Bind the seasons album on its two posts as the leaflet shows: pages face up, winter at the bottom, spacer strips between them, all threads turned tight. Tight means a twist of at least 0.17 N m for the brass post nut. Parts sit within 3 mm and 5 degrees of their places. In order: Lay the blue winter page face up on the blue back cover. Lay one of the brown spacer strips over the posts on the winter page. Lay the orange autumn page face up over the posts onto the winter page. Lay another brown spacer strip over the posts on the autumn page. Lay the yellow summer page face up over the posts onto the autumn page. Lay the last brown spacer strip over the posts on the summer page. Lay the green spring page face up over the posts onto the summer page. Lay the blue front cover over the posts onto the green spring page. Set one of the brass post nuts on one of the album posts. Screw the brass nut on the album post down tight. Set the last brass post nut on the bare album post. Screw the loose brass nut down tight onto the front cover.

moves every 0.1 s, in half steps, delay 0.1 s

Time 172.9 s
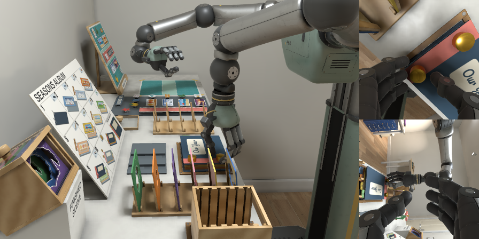C520 R502559553562501422501400500020t500480645i523518646m500518647r477518647e533523633 L534603465500600500417500556033t500526644i523476647m500475647r477476646e575503412

L502500499500382500500
L502498499500382500500
L504500499500382500500e500510497
L503498500500380500500
L503498500500380500500e497506502
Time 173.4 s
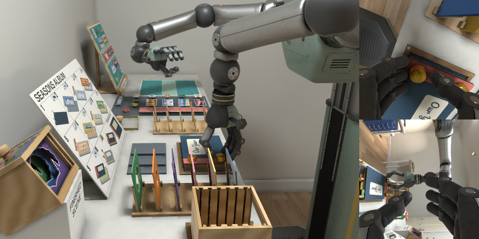C520 R502559553562501422501400500020t500480645i523518646m500518647r477518647e533523633 L535603464500600501413500450033t500526644i523476647m500475647r477476646e576505411

L504498499500380500500
L504498499500382500500
L504500499500382500500e497506502
L503500500500380500500
L504498502500380500500e497500502
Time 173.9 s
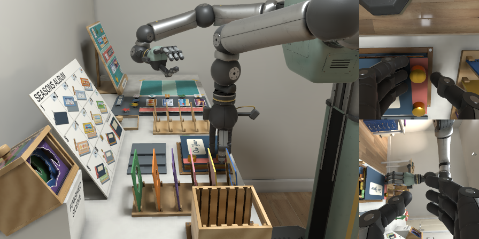C520 R502559553562501422501400500020t500480645i523518646m500518647r477518647e533523633 L535603464500600501507501400033t500526644i523476647m500475647r477476646e576507410

L504498502500380500500i500502500m500502500r500501500
L504498502500382500500t500496500i500505500m500505500r500504500e497500502
L504498502500380500500m500505500e495486506
L502498503500380500500i500505500m500505500r500504500
L502498503500390500500t500496501i500505500m500502500r500504500e495498504
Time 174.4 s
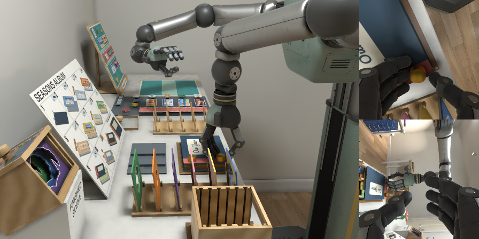C520 R502559553562501422501400500020t500480645i523518646m500518647r477518647e533523633 L535603465500600501593500464027t500523644i523480647m500479647r477479646e576506410

L503498500500432500500m500500499r500504500
L503498500500474500500t500496500m500500499r500504500
Lt500499499m500502499r500499500
Lt500497498i500502499m500505499r500500499
L501498502500508500500t500494498i500503499m500507499r500502499
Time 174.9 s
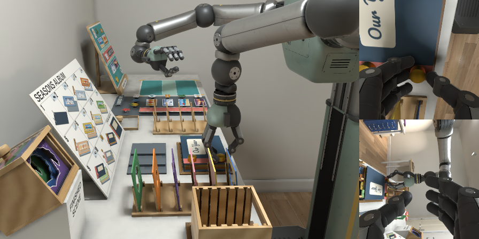C520 R502559553562501422501400500020t500480645i523518646m500518647r477518647e533523633 L536603465500600501600500505023t500519645i523484647m500478646r477483646e576506410

L502498499500550500500t500493498i500504499
L502498499500594500500t500493498i500503499m500507499r500503500
L502498499500616500500t500493498i500503499m500508498r500503500e495490506
L499498498500620500500
L499498498500620500500t500493498m500509498
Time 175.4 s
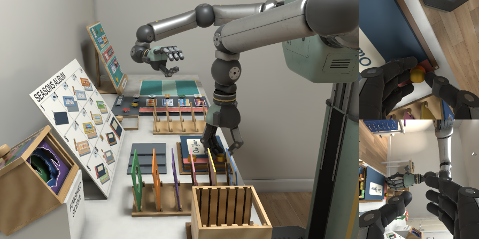C520 R502559553562501422501400500020t500480645i523518646m500518647r477518647e533523633 L536603464500600501580500440020t500517644i523488645m500479647r477486645e576505410

L500500500501620502500i500501500e498490504
L500500500501620502500i500501500r500501500
L498498501498620501500
L500500503498620501500i500501500e491490509
L500500503500620500500
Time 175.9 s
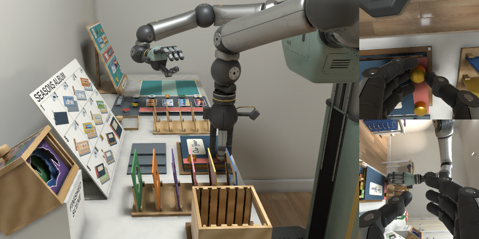C520 R502559553562501422501400500020t500480645i523518646m500518647r477518647e533523633 L535603464500600500480500402020t500517644i523490645m500480647r477488645e576503411

L500498503500620500500
L501500502500618500500e493488507
L502500503500618500500
L502498503500618500500
L502500503500618500500
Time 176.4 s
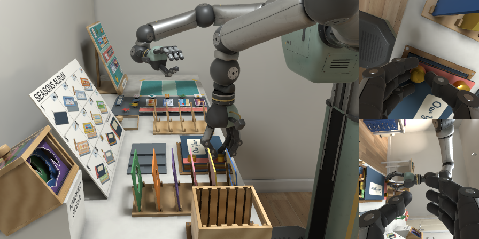C520 R502559553562501422501400500020t500480645i523518646m500518647r477518647e533523633 L534603464500600501403500476020t500517644i523490645m500480647r477488645e575500412

L502500503500618500500t500493498m500510497r500501500e492506506
L502498503500618500500
L504498502500622500500
L505500504500620500500
L504500502500618500500t500495498m500508498
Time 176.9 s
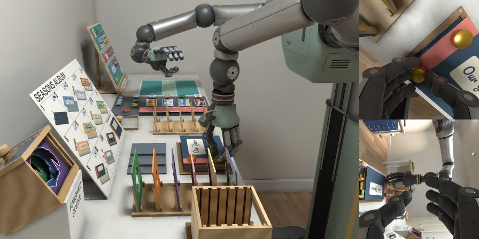C520 R502559553562501422501400500020t500480645i523518646m500518647r477518647e533523633 L535603465500600501437499577019t500517644i523490645m500480647r477489645e575500413

L506500501500616500500t500498499m500503499e499504498
L506500501500618500500t500501500m500499500r500499500
L504500499500620500500i500499500
L504498499500602500500t500501500i500498500m500499500r500498500
L503498500501520502500t500501500r500498500
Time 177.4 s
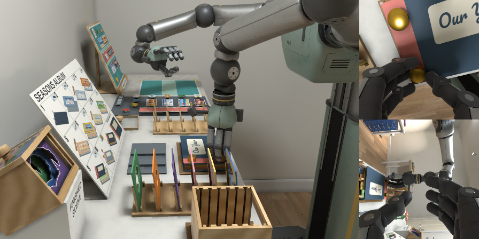C520 R502559553562501422501400500020t500480645i523518646m500518647r477518647e533523633 L535603465500600501540499592023t500518644i523490645m500478648r477488645e575499413

L500498500501430502500t500503500i500496500m500497500r500496500
L500498500500390500500t500507500i500490501m500494500r500490501e494506505
L498500501500382500500t500507500i500489501m500496499r500490501
L498498501500382500500i500491501m500499499
L500498500500382500500i500495501m500502499r500496500
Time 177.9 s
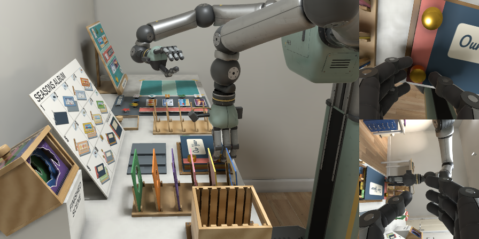C520 R502559553562501422501400500020t500480645i523518646m500518647r477518647e533523633 L535603465500600501470499595033t500524645i523480646m500473647r477479646e575501412

L502498499500382500500r500498500e497504502
L502500499500380500500i500498500
L500498500500380500500e495500504
L502498499500380500500i500499500
L502498499500380500500
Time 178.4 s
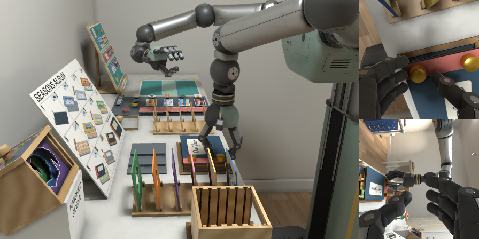C520 R502559553562501422501400500020t500480645i523518646m500518647r477518647e533523633 L534603465500600501401500515033t500526645i523476646m500475647r477476646e575503411

L504500499500380500500e497506502
L504498499500382500500
L503498500500382500500
L503498500500380500500
L503498500500380500500e499506498
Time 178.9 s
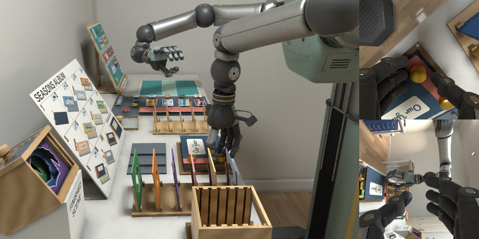C520 R502559553562501422501400500020t500480645i523518646m500518647r477518647e533523633 L535603464500600501444500417033t500526645i523476646m500475647r477476646e576505410

L504498499500382500500
L504498499500380500500
L504500502500382500500e497506500
L504498502500382500500t500499500i500501500m500502500r500501500e495498504
L504498502500382500500t500496500i500505500m500505500r500504500e497494502
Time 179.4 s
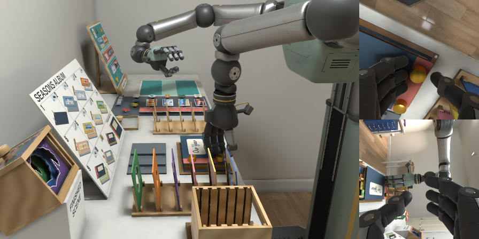C520 R502559553562501422501400500020t500480645i523518646m500518647r477518647e533523633 L535603464500600501550501413033t500526645i523476646m500475647r477476646e576507410

L504498502500380500500
L502498503500380500500t500496500i500505500m500505500r500504500
L501498502500388500500t500496500i500505500m500502500r500504500e497506500
L503500500500432500500t500496500i500504500m500499500r500504500
L503498500500476500500t500496500i500503500m500500499r500504500
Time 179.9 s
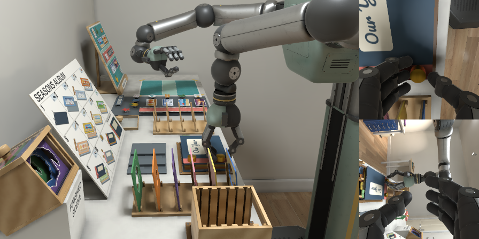C520 R502559553562501422501400500020t500480645i523518646m500518647r477518647e533523633 L535603465500600501600500500025t500521644i523482646m500479647r477481646e576508410

Lt500501500i500499500m500502499r500499500
Lt500498499i500501499m500504499r500500499
L501498502500508500500t500495498i500503499m500506499r500502499
L503498500500550500500t500492498i500504499m500507499r500503499
L502498499500596500500t500493498e498494501
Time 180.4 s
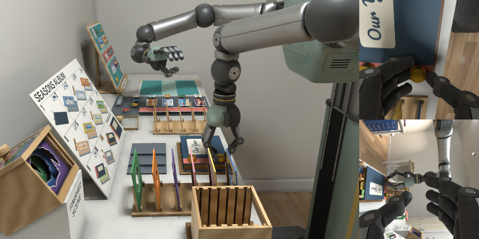C520 R502559553562501422501400500020t500480645i523518646m500518647r477518647e533523633 L535603465500600501600500498021t500518644i523485646m500479647r477484646e576508410

L502498499501614502500i500503499m500507498r500503499
L500500500500618500500t500494498m500508498r500503500e495492504
L500500500500620500500
L500500500500618500500e497490502
L500500500500620500500i500501500m500508498
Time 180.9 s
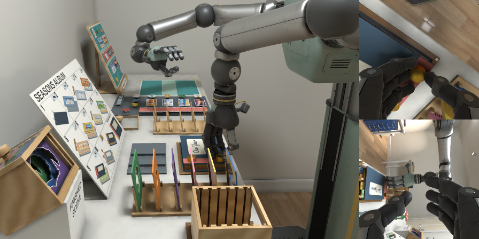C520 R502559553562501422501400500020t500480645i523518646m500518647r477518647e533523633 L535603464500600501545501411019t500517644i523488645m500480647r477487645e576506410

L500498500500618500500
L500500503500620500500e495490504
L500500503500620500500m500509498
L500498503500620500500
L500500503500618500500i500501500e495488504
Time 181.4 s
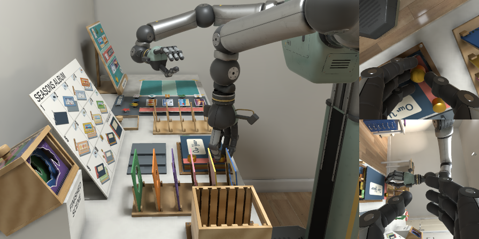C520 R502559553562501422501400500020t500480645i523518646m500518647r477518647e533523633 L535603464500600501440501420019t500517644i523489645m500480647r477488645e576504411

L502500503500620500500
L502498503500620500500
L502500503500620500500e493490507
L502500503501620502500
L502500503500620500500e493488507
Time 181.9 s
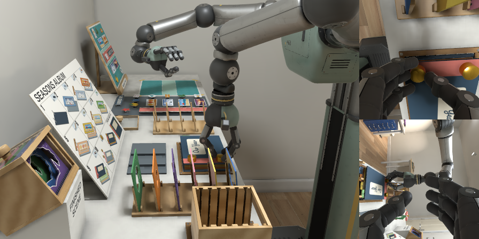C520 R502559553562501422501400500020t500480645i523518646m500518647r477518647e533523633 L534603465500600501402500520019t500517644i523490645m500480647r477488645e575501412

L504500502500618500500
L504500502500618500500
L504500502500620500500t500495499m500507498r500501500
L504500502500620500500t500498500m500502499r500501500e497506500
L506498501500618500500t500501500m500499500r500499500
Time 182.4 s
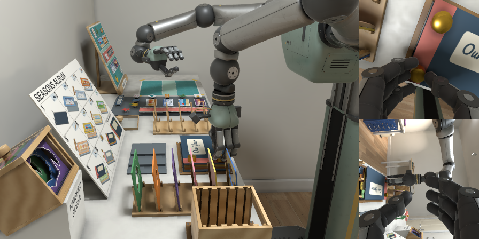C520 R502559553562501422501400500020t500480645i523518646m500518647r477518647e533523633 L535603465500600501476499597019t500517644i523490645m500479647r477488645e574499413

L504500499500618500500i500499500
L504500499500604500500t500501500i500498500r500498500
L502498499500520500500t500501500m500499500r500498500e498496501
L500498500500430500500t500503500i500496500m500497500r500496500
L498498501500388500500t500508500i500491501m500495500r500491501
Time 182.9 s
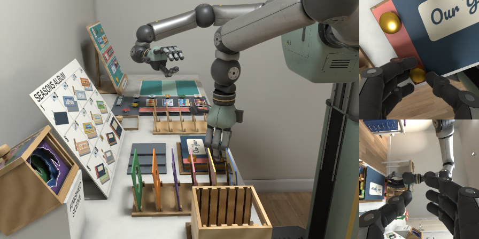C520 R502559553562501422501400500020t500480645i523518646m500518647r477518647e533523633 L535603465500600501535499594023t500519644i523488645m500478648r477486645e575499413

L498500501500382500500t500509500i500490501m500497499r500491501e496508501
L500500500498380501500t500506500i500491501m500499499r500493501
L501498502498380501500i500494501m500501499
L503498500500382500500t500500501e499510498
L502498499501382502500r500498500
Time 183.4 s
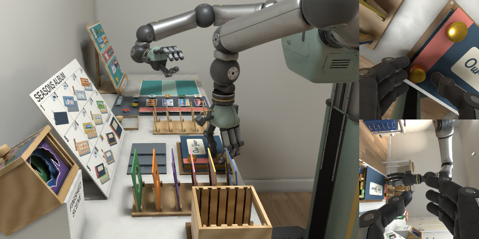C520 R502559553562501422501400500020t500480645i523518646m500518647r477518647e533523633 L535603465500600500432500573034t500526644i523477646m500475647r477477646e575502412

L500498500500382500500
L502500499500382500500r500499500e497508500
L502500499500382500500
L502498499500380500500
L503498498500380500500e498506501
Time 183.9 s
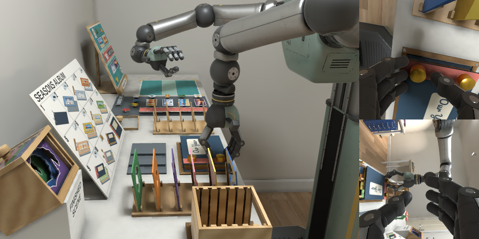C520 R502559553562501422501400500020t500480645i523518646m500518647r477518647e533523633 L535604465500600501404500471033t500526645i523476646m500475646r477476646e576504411

L504498499500380500500
L506498501500382500500
L504498499500382500500
L503500500500382500500e495506504
L503500500500380500500e497494502
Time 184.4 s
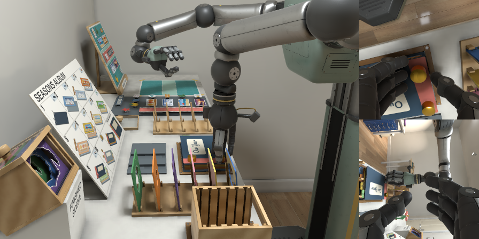C520 R502559553562501422501400500020t500480645i523518646m500518647r477518647e533523633 L535603464500600501485501401033t500526645i523476646m500475646r477476646e576507410

L503498500500380500500e495486506
L504498502500382500500t500498500i500501500m500501500r500501500
L502498503500382500500t500495500i500504500m500505500r500504500e497504500
L504500502500382500500t500495500
L502498503500382500500t500495500i500504500m500505500r500504500e495504504
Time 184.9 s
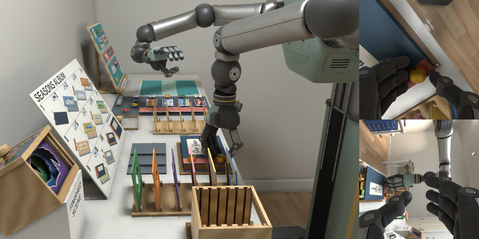C520 R502559553562501422501400500020t500480645i523518646m500518647r477518647e533523633 L535604464500600501583500444028t500523645i523478646m500477646r477477646e576506410

L504498502500390500500t500495500i500504500m500505500r500504500
L503498500500430500500t500496500i500504500m500499500r500504500
L503498500t500499500i500499500m500501500r500499500
Lt500497499i500500499m500503499r500500499
Lt500493497i500502499m500506498r500502499
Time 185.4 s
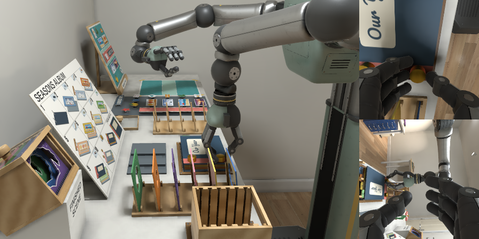C520 R502559553562501422501400500020t500480645i523518646m500518647r477518647e533523633 L535603465500600501600500505023t500519645i523482646m500478647r477481646e576508410

L503498500500508500500t500491496i500504499m500507498r500504499
L503498500500550500500t500492497
L502498499498594501500m500508498e497492502
L499498498500614500500r500502500
L500498500500618500500i500501500
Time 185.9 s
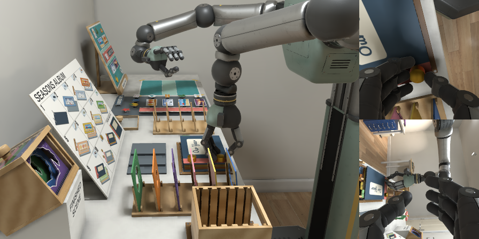C520 R502559553562501422501400500020t500480645i523518646m500518647r477518647e533523633 L536603464500600500591500458020t500517644i523485645m500479647r477485645e576507410

L500498500500618500500t500493498e497490502
L500498500500620500500i500501500
L498498501500620500500m500509498e493488507
L500500503500620500500i500501500r500501500
L500498503500620500500
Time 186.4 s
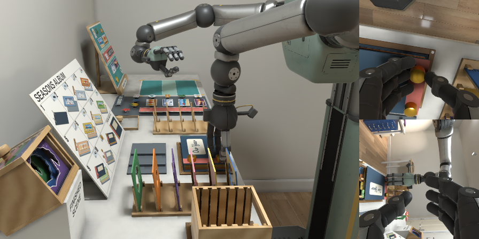C520 R502559553562501422501400500020t500480645i523518646m500518647r477518647e533523633 L535603464500600500503500400020t500517644i523486645m500479647r477486645e576505410

L500498503500622500500t500494498m500507498e493488507
L501500504500622500500t500498499m500502499
L501498504500618500500t500501500i500499500m500499500r500499500
L502498503500618500500r500498500e495492506
L502500503500612500500i500498500m500499500
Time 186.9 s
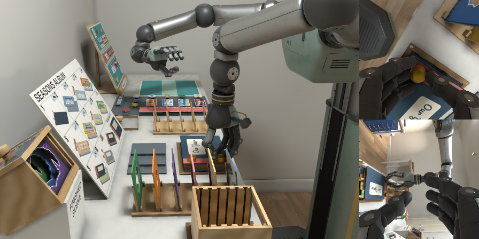C520 R502559553562501422501400500020t500480645i523518646m500518647r477518647e533523633 L534603464500600500411500455022t500518645i523486645m500478647r477486645e575502412

L503500500500568500500t500501500i500498500m500499500r500498500
L502498496500526500500t500503500i500496500m500497500r500496500
L502498489t500507500i500493501m500495500r500493501
L501498487t500508500i500493501m500497500r500493501
L501498492t500505500i500494501m500499499r500494501
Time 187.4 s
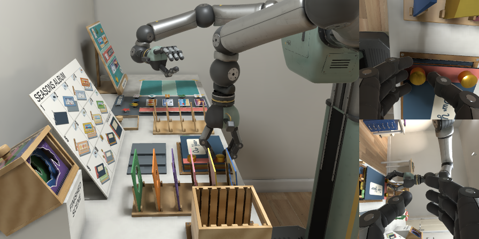C520 R502559553562501422501400500020t500480645i523518646m500518647r477518647e533523633 L534604463500600501400500495030t500522645i523481646m500475647r477481646e576501411

Lm500501499
hold
hold
L501500502500500493500
L500502500501500487500t500499500i500501500m500501500r500501500
L498502501t500495500i500504500m500504500r500505500
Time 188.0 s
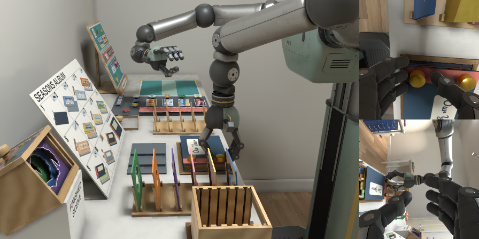C520 R502559553562501422501400500020t500480645i523518646m500518647r477518647e533523633 L534604462502600501400502495033t500526645i523476646m500475646r477476646e576502412

L501500502500500497500
Li500504500m500504500r500505500
L503498500t500496500i500504500m500504500r500505500
Lt500496500i500504500m500504500r500505500
Lt500496500i500504500m500504500r500505500
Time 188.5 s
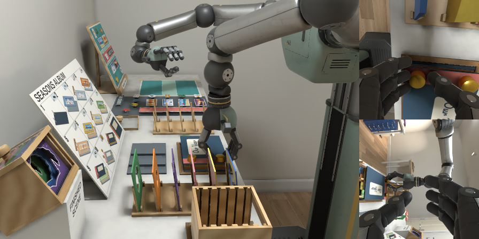C520 R502559553562501422501400500020t500480645i523518646m500518647r477518647e533523633 L534604462506600501400506495024t500521645i523481646m500480646r477482646e574502413

Lt500496500i500504500m500499500r500505500
Lt500496500i500504500m500499500r500499500
Lt500496500i500504500r500499500
Lt500501500i500504500
Li500504500
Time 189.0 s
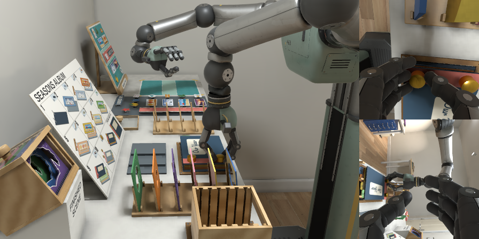C520 R502559553562501422501400500020t500480645i523518646m500518647r477518647e533523633 L534604462506600501400506495019t500517645i523487646m500480647r477484647e574502413

Li500504500
Li500504500
Li500505500
Li500505500
Lt500494498i500502499m500504499r500504499
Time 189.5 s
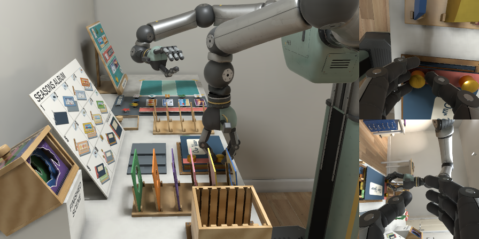C520 R502559553562501422501400500020t500480645i523518646m500518647r477518647e533523633 L534604462506600501400506495021t500518645i523492646m500480647r477484647e574502413

Lt500481492i500507496m500510497r500511496
Lt500472485i500512493m500516494r500517493
Lt500472483i500512493m500517493r500517492
Lt500473485i500509496m500519493r500519492
Lt500475486r500520492
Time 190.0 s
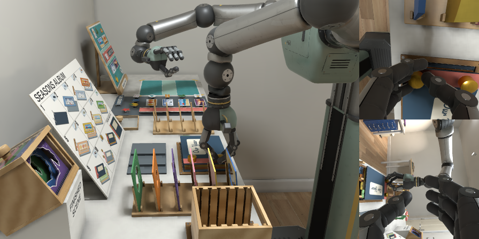C520 R502559553562501422501400500020t500480645i523518646m500518647r477518647e533523633 L534604462506600501400506495013t500512643i523504641m500481646r477485647e574502413

Li500501500
Lm500520492
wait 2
L501498502500516500500
L500500503500532500500e488490511
L500500503498538501500
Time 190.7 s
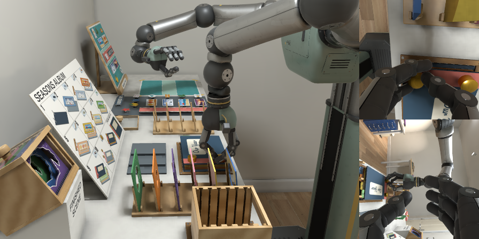C520 R502559553562501422501400500020t500480645i523518646m500518647r477518647e533523633 L534604462506600501400506500013t500512643i523508639m500481646r477485647e574501413

L501500504498538501500
L501502504500540500500
L501502504500540500500
L502500503500540500500
L502500503500538500500
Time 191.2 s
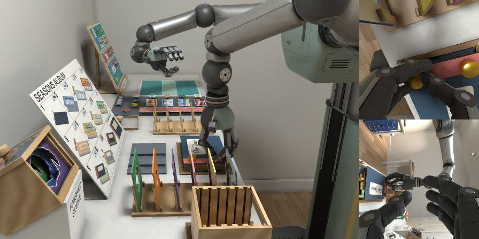C520 R502559553562501422501400500020t500480645i523518646m500518647r477518647e533523633 L533604463506600498407506536012t500511642i523508639m500481646r477485647e571499415

L502502503500538500500
L502502503500540503500
L502500503500540503500e493490510
L502500503500540500500t500477487r500521491
L502500503500540500500
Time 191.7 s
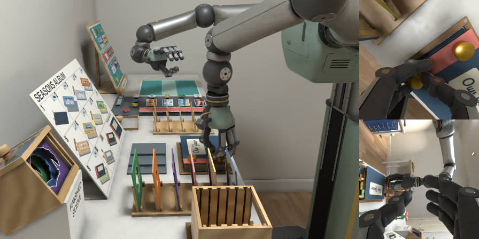C520 R502559553562501422501400500020t500480645i523518646m500518647r477518647e533523633 L533604464504600497425505566012t500511642i523508639m500481646r477485647e570498417

L502502503500538500500
L504502502500530500500
L503500500500520500500
L503500500498514501500
L503502500498514501500
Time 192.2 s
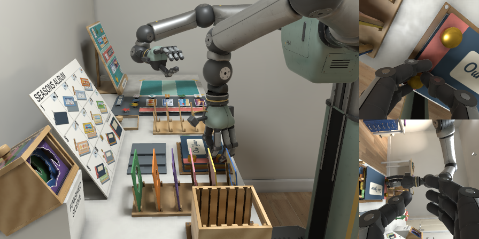C520 R502559553562501422501400500020t500480645i523518646m500518647r477518647e533523633 L532604464503600496448505585012t500511642i523508639m500481646r477485647e569497418

L503502500500514500500
L503500500501514502500e500510497
L503500500501514502500
L503502500500514500500e498514497
L503502500500516500500t500478488m500521491r500521490
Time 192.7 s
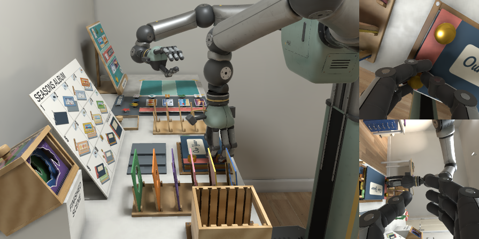C520 R502559553562501422501400500020t500480645i523518646m500518647r477518647e533523633 L532604465503600495458505591012t500511642i523508639m500481646r477485647e570497417

L503500500500514500500
L503500500498514501500
L503502500500514503500r500519491
L503500500501510502500
hold
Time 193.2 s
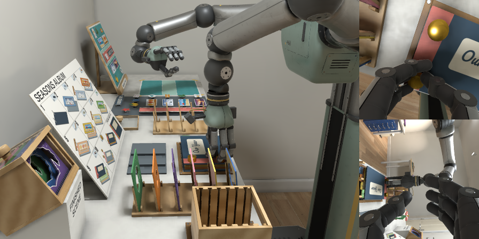C520 R502559553562501422501400500020t500480645i523518646m500518647r477518647e533523633 L532604465502600495469506595012t500511642i523508639m500481646r477485646e569498417

hold
L502498499500500500500
hold
Lr500521491
L503500500
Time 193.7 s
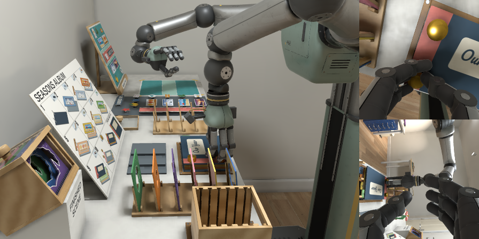C520 R502559553562501422501400500020t500480645i523518646m500518647r477518647e533523633 L532604465502600495469505595012t500511642i523508639m500481646r477485646e570498417

hold
Lt500489495m500511496r500511496
Lt500501500m500501500r500501500
Li500499500m500499500r500499500
hold
Lt500500499i500498500m500500499r500499499
Lm500500499r500498500
Lt500504500i500494501m500496500r500494500
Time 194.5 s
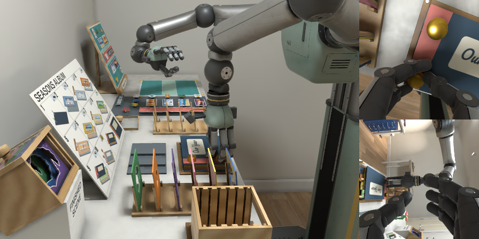C520 R502559553562501422501400500020t500480645i523518646m500518647r477518647e533523633 L532604465502600495470505595018t500514643i523507639m500478646r477484646e570498417

Lt500511501i500482505m500491500r500490500
Lt500514502i500476506m500491500r500489500
Lt500510502i500477505m500495500r500495500
Li500484503m500500501r500499500
Li500491502m500502500r500502500
